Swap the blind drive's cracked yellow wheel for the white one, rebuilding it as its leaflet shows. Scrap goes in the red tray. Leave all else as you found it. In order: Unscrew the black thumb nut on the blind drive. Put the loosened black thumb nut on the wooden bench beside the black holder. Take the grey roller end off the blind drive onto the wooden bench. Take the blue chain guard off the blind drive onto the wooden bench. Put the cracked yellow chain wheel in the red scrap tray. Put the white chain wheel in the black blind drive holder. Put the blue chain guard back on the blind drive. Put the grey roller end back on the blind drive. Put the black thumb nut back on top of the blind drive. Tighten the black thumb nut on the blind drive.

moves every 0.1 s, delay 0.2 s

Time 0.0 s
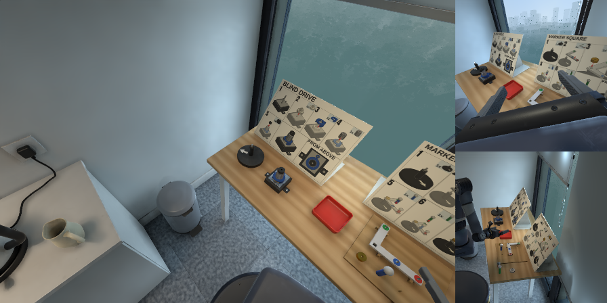C551 R627622269511524597597479494110e585532221 E538550

hold
E491500
E467501
E434503
E402504
E379505
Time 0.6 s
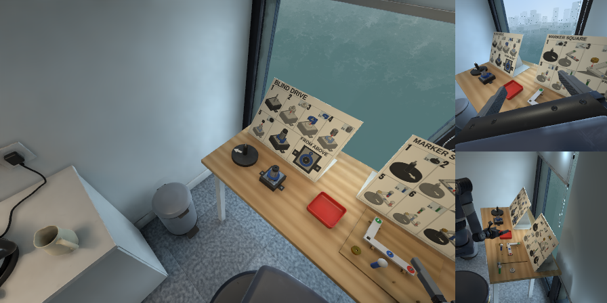C551 R625622274507524597598479498110e585532225 E531550

E369506
E374506
E395505
E427503
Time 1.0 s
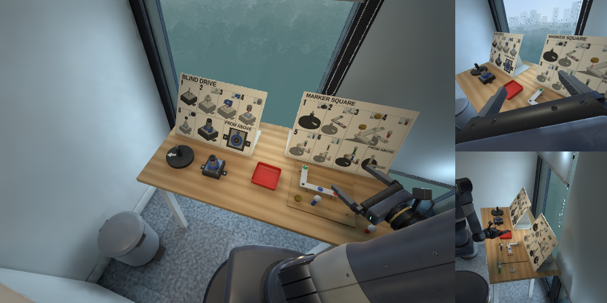C551 R586624322464524590588479541110e572533260 E501551

hold
hold
hold
hold
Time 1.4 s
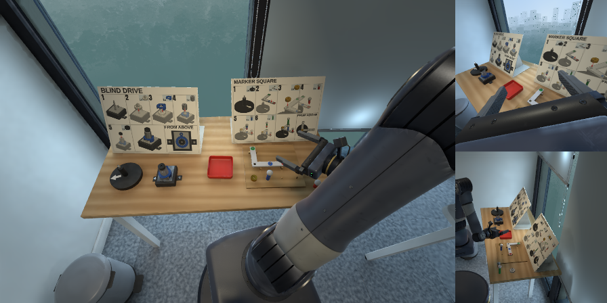C552 R551622349433524570567479571110e560531287 E486552

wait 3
R495501500497498500500
R490501499494496499495
R484502499492495498500
R479503499489493498491
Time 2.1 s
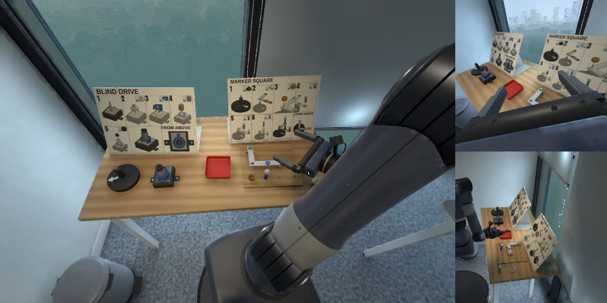C552 R543623353431526568565481574110e552532291 E486552

R476504498487491498500
R474504498486491497496
R473503497485491497500
R473503497485491497496
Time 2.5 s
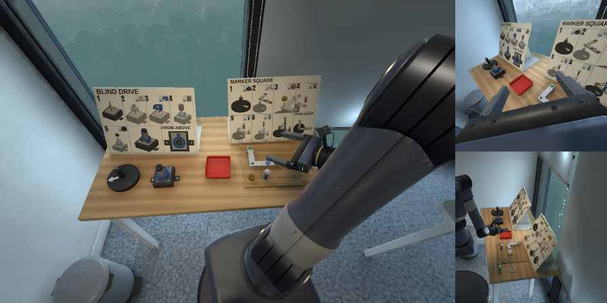C552 R534625353425539554555492583097e545529289 E486552

R473503498485491496500
R472503498485491496495
R472503497486491496500
R472503497486491495495
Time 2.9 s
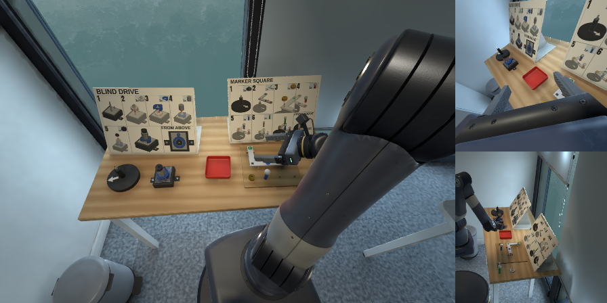C552 R522626352421553532543510590088e538528289 E486552

R471503497486492494500
R470502497486492493495
R470502497487492493500
R470503498487493492494
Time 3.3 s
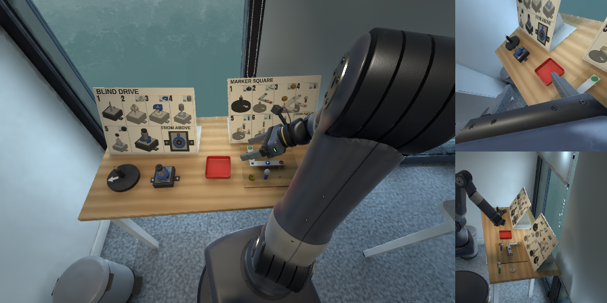C553 R513627347424564508532527591078e538527287 E486552

R470503498488494489500
R470502498489494488495
R469502498491495487500
R469503499493496486495
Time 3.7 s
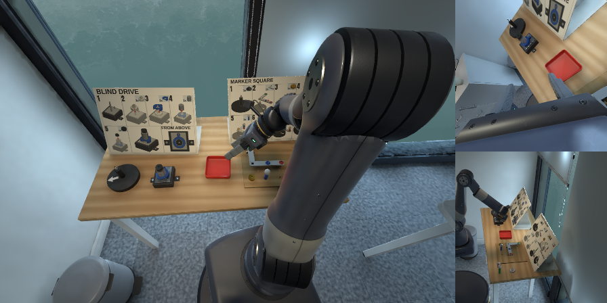C553 R500628346435575487527539588067e533528290 E486552

R468504499495496485500
R466504500496497484497
R465505501497498484500
R463506502500499485500
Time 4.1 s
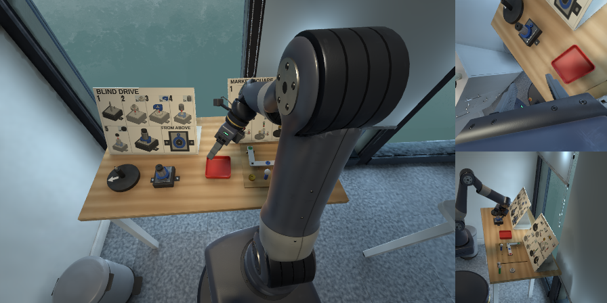C553 R486630345455586475531541586058e525529294 E486552

R462508502503499485500
R461509502506500486500
R459511503508501487500
R458513504510501488497
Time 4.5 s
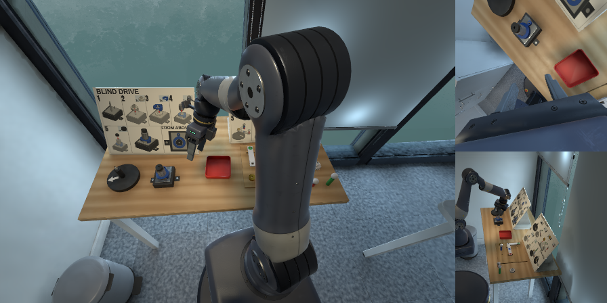C553 R469633346478594476538531587058e515532298 E486552

R456515504510501489500
R456515504509502492500
R461514504508502495500
R469512503507501497500
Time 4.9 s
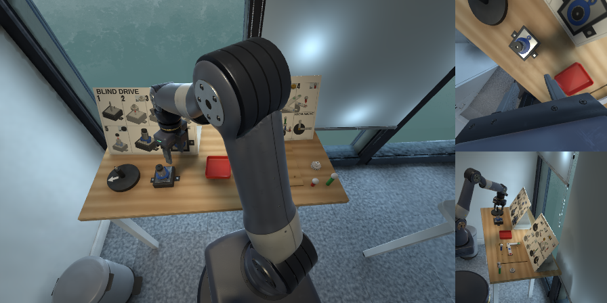C553 R450640348496599490543511590055e500537301 E486552

R479508502505500499500
R488504501503500500500
R494502500
hold
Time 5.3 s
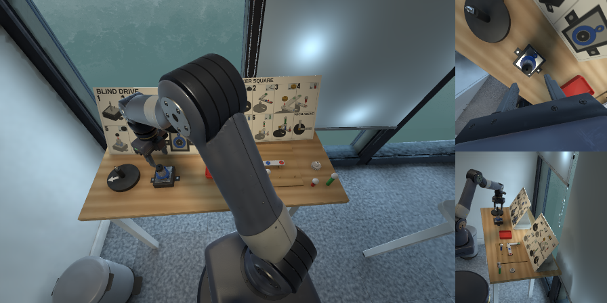C553 R438645349500600499544501590055e493541302 E486552

R500500500
hold
hold
hold
hold
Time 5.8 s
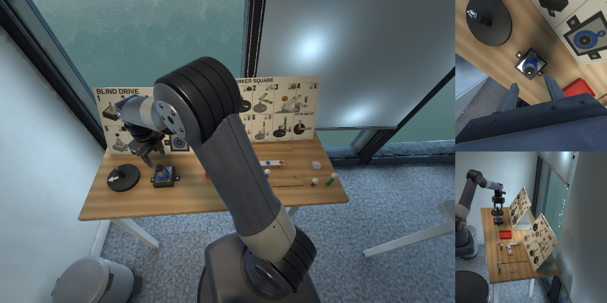C553 R436645349500600500544500590055e492542302 E486552

hold
R502498499
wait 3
R500508499501502500492
R499518498501503500487
R499525498500503500500
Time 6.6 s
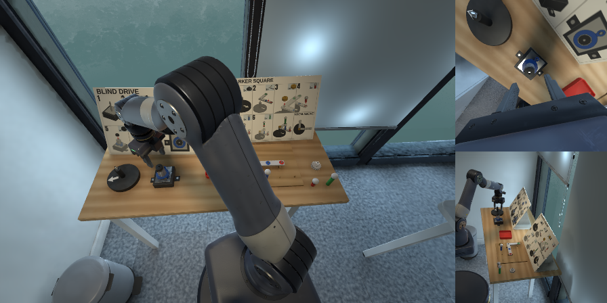C553 R436646349500600500545500589053e492542302 E486552

R499526499500502500500
R500522499
R501515499
R502507499
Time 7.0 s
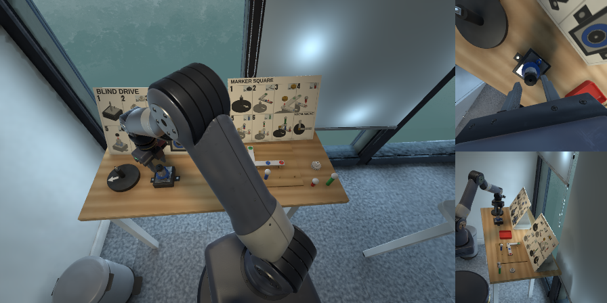C553 R436657348500600500548500588042e488546305 E486552

R501501500
hold
hold
R501499499500500500475
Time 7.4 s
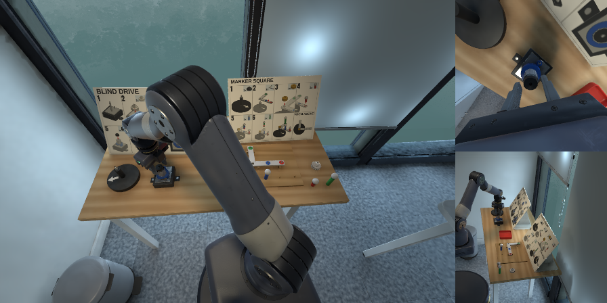C553 R436659348500600500548500588042e487547306 E486552

hold
hold
hold
R501499500
hold
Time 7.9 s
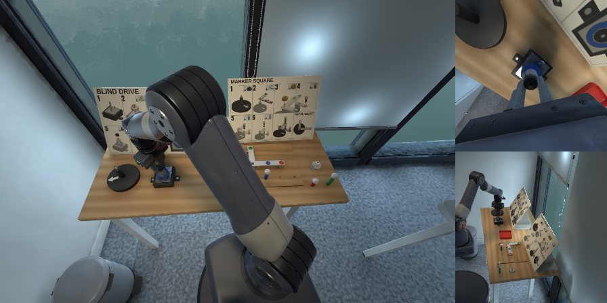C553 R436659348500600500548500588026e487547306 E486552

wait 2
R501499500500489500500
R501499500500475500500
R501499500501461500500
R501499500501450500500
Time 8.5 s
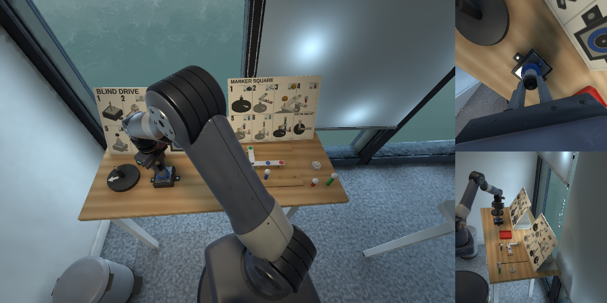C553 R436659348500600500531500595025e487547306 E486552

R501499499501445500490
R501499499501444500500
R501499498501444500500
R501499498501445499500
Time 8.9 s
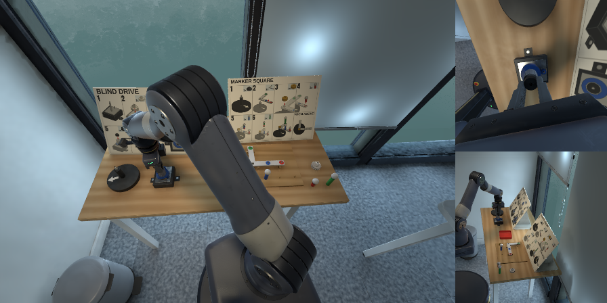C553 R436659348500600500455500589025e487547306 E486552

R502499498501446499500
R502499498501445500500
R502499497501445500500
R502499497501445500500
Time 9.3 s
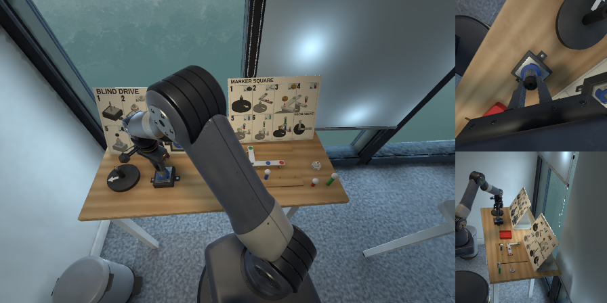C553 R436659349500600500404500526025e487547306 E486552

R503499497500445499500
R503499497500445499500
R504499497501445499500
R504499497501445499500
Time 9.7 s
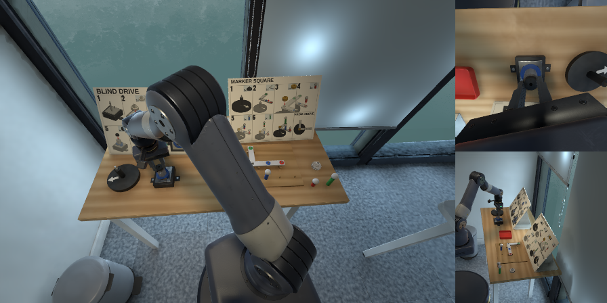C553 R435659349499600500416499446025e487547306 E486552

R504499497500445499500
R505499497500445498500
R505499498501445498500
R505499498501445498500
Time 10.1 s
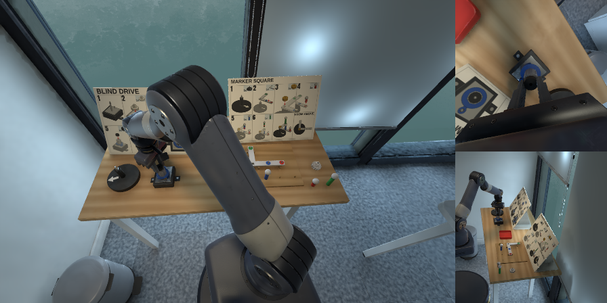C553 R435659348499600500483499401025e487547306 E486552

R505499499501446498500
R505499499501445499500
R505499499502445499500
R505499500502445499500
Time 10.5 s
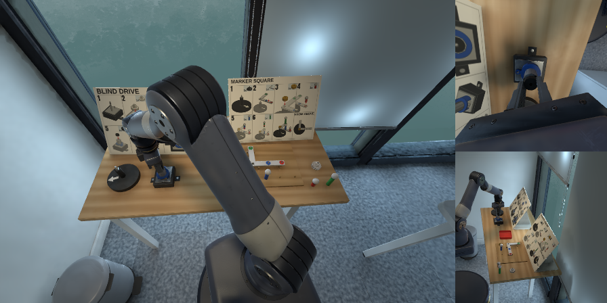C553 R435659348499600498562499421025e487547306 E486552

R504499500502445499500
R504499500502445499500
R504499501502445499500
R503499501502447500500
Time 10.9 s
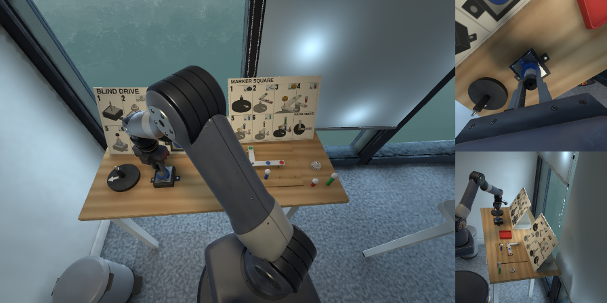C553 R436659348500600499600500493025e487547306 E486552

R503499501502456500500
R503499501502468500500
R502499500501482500500
hold
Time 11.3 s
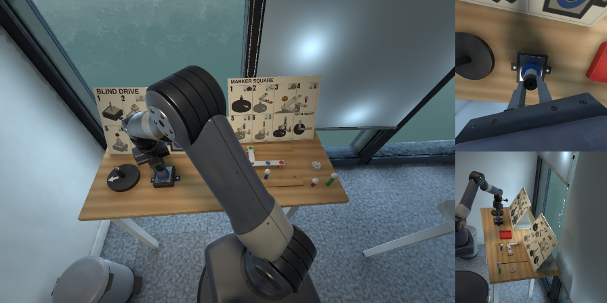C553 R436659348500600500583500555025e487547306 E486552

hold
R502499500501501500515
R502499500501501500509
hold
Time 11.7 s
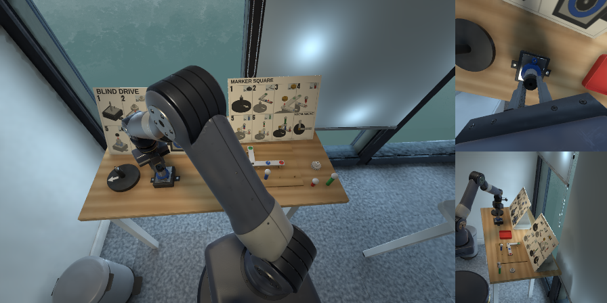C553 R436659348500600500580500559029e487547306 E486552

R501500500
R501500500500502500500
R501499500500513500500
R501499500500527501500
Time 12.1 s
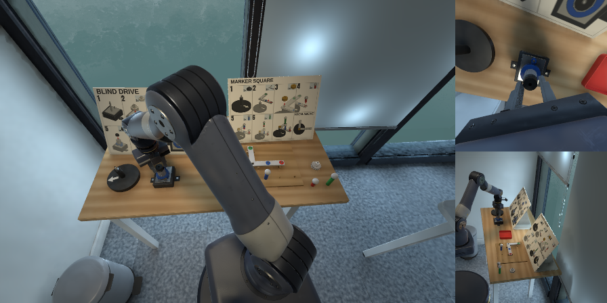C553 R436659348501600500581499558034e487547306 E486552

R501499500500541501500
R501499499499551500500
R501499499499555500500
R501499500500555501500
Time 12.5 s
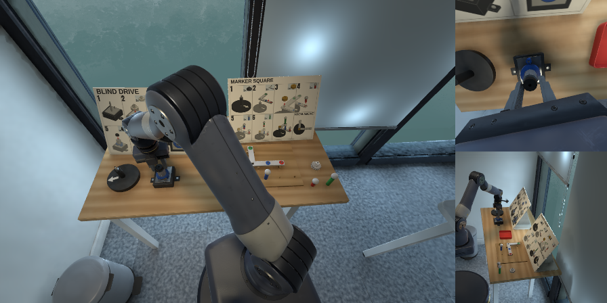C553 R436659348501600500600499504034e487547306 E486552

R501499500500554501500
R501499500499555500500
R501499500499555500500
R501499500500554501500
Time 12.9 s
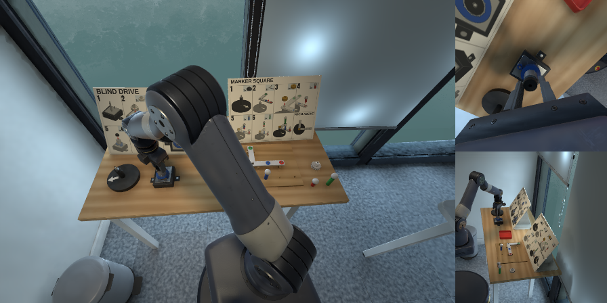C553 R436659348501600500570499429034e487547306 E486552

R501499499500554501500
R501499499499555501500
R501500500499555501500
R501500500499555500500
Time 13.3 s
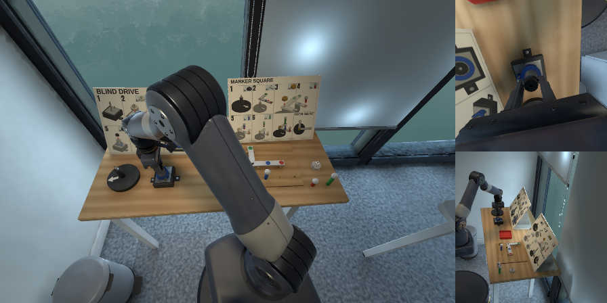C553 R436659348500600500495500400034e487547306 E486552

R501499500499555500500
R501499500500554501500
R501499500500555501500
R501499499499555501500
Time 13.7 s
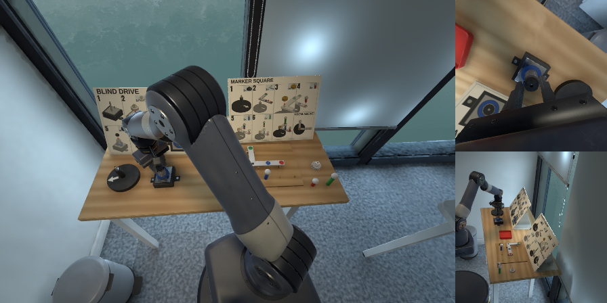C553 R436659348500600500422500437034e487547306 E486552

R501499499499555501500
R501499500499555500500
R501499500499555500500
R501499500500556501500
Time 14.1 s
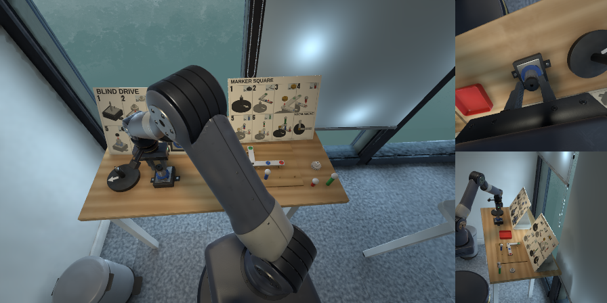C553 R436659348500600500401500514034e487547306 E486552

R501499500500555501500
R501499500499555501500
R501499500499555500500
R501499499500553500500
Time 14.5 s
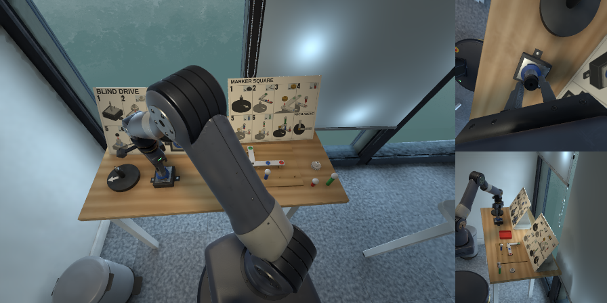C553 R435659349500600500445500583034e487547306 E486552

R500500499500545500500
R501499500500535501500
R501499500500519501500
R501499499500506500500
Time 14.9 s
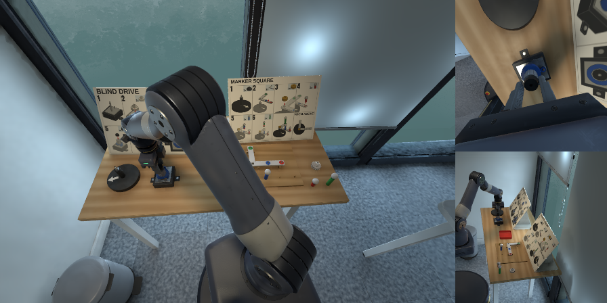C553 R435659349500600500510500600034e487547306 E486552

hold
R501499500500500500487
hold
hold
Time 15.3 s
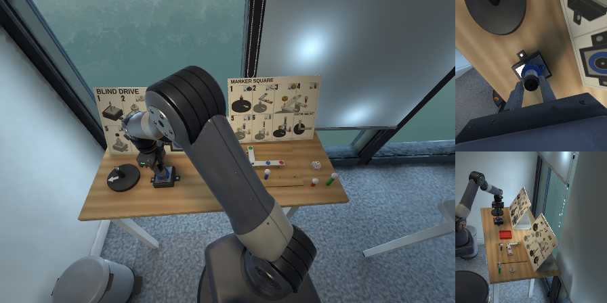C553 R435659348500600500515500599031e487547306 E486552

hold
R501499500500497500500
R501499500500486500495
R501499500501473500500
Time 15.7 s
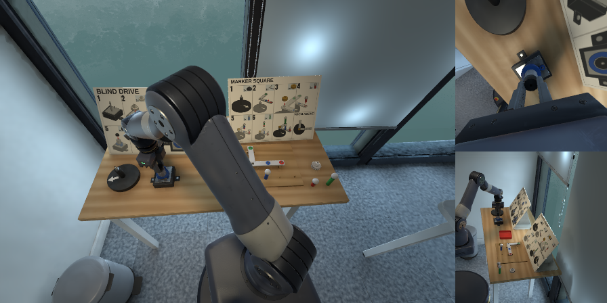C553 R435659348500600500514500599025e487547306 E486552

R501499500501460500500
R501499500501451500500
R501499500501446500500
R501499500501444500500
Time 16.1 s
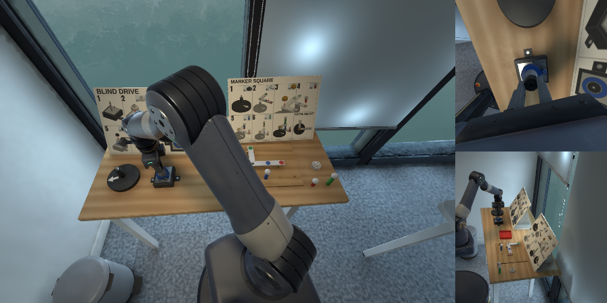C553 R435659348500600500459500591025e487547306 E486552

R501499500501445500500
R501499500502445500500
R501499500502445500500
R501499500501445500500
